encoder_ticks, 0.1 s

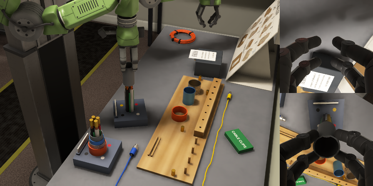R joints -37 -45 81 77 60 -148 -33, 325 -15 1030, 0 0 -100, -64 77 0, 21, tips 18 -18 147, 18 19 146, -18 19 147, -18 -19 146. L joints 54 38 -28 100 124 144 -76, 354 575 958, 0 -1 -100, 82 58 0, 15, tips 18 16 147, 18 -15 147, -18 -15 147, -18 15 147. Torso joints 843. Base. Camera 872 -772 1626, -44 66 -61, 83 55 0
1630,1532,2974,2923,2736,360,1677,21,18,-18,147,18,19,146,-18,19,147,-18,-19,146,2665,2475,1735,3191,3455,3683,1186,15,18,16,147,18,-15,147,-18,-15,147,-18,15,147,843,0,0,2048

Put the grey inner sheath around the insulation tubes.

1630,1543,2941,2935,2717,383,1658,6,19,-13,146,18,13,144,-18,12,145,-18,-13,144,2665,2476,1735,3191,3455,3683,1187,15,18,16,146,18,-16,147,-18,-16,147,-18,16,147,843,0,0,2048
